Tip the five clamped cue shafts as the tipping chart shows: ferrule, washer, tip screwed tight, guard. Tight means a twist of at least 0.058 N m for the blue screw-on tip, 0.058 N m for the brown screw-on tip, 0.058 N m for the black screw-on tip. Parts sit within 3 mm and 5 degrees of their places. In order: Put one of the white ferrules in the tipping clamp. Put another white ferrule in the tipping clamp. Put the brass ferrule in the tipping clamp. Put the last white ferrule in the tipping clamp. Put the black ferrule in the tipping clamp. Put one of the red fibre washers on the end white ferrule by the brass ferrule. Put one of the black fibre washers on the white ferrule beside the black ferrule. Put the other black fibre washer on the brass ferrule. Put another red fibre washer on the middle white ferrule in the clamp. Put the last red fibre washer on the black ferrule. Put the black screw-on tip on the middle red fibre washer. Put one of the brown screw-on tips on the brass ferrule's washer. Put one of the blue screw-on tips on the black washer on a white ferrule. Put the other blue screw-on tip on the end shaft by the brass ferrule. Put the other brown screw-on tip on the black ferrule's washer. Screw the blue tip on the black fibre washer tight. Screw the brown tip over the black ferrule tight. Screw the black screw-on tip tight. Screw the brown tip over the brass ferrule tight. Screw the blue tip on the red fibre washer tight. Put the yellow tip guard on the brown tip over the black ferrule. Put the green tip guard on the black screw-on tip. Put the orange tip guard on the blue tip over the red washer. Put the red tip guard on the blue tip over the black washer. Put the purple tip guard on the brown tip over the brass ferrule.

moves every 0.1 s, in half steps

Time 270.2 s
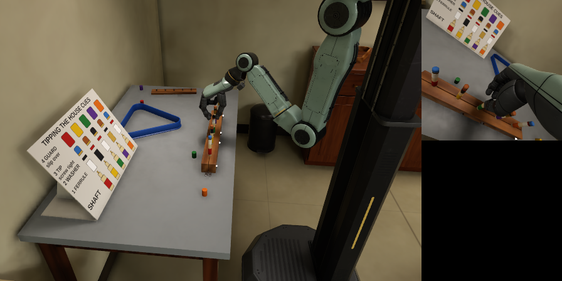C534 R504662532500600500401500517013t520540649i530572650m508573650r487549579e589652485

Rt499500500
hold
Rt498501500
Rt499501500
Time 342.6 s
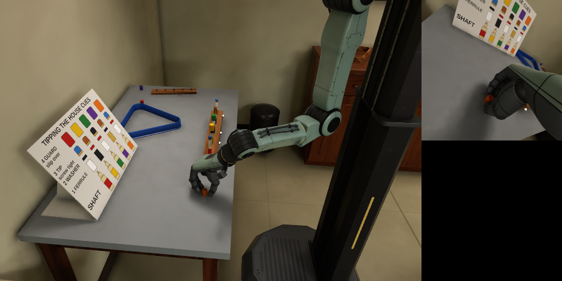C534 R497690450500600500417500556027t520533649i531579650m508580650r486548580e598637482

Rt500504500i500495500m500495500
Rt500504500i500495500m500495500
Rt500504500i500495500m500495500
Rt500504500i500495500m500495500
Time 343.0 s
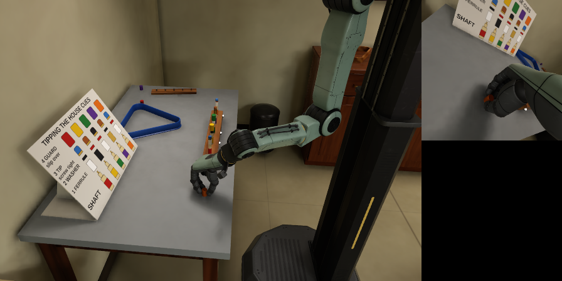C534 R497690450500600500417500556014t520539649i531572650m508573650r486548580e598637482

Rt500504500i500495500m500495500
Rt499500500i500494500m500495500
Rt500502499i499499499m500500499
Rt500506498i499498499m500499499r500500498
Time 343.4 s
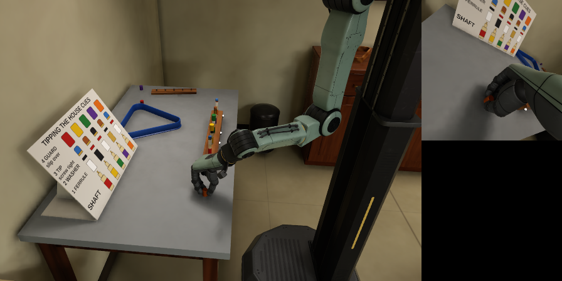C534 R497690450500600500417500556011t519539649i531569650m508570650r486548580e598637482

Rt501512497i499498499m500498499r500500496
Ri499496498m500496498
Ri499494498m500495498r500500496
Rm500494497r500500497
